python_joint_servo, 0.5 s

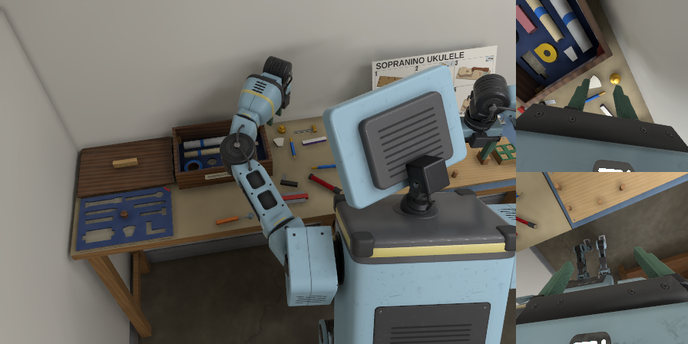R joints -3 136 82 119 -41 98 -104, 322 -174 272, 0 0 -100, 0 -100 0, 110. L joints 131 32 -87 61 -91 99 -98, 660 295 103, 6 5 -100, 81 -59 2, 44. Torso joints 332. Base. Camera -424 351 1183, 62 0 -79, -3 -100 -3
right.servo_j([-0.046, 2.378, 1.432, 2.075, -0.708, 1.709, -1.817])
right.gripper.move(0.110)
left.servo_j([2.295, 0.565, -1.525, 1.062, -1.583, 1.727, -1.705])
left.gripper.move(0.044)
torso.move(0.332)
base.move(0.000, 0.000, 0.000)

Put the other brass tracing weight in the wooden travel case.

right.servo_j([-0.046, 2.376, 1.433, 2.075, -0.708, 1.709, -1.818])
left.servo_j([2.214, 0.446, -1.547, 0.925, -1.628, 1.627, -2.006])
base.move(0.000, 0.000, 0.001)
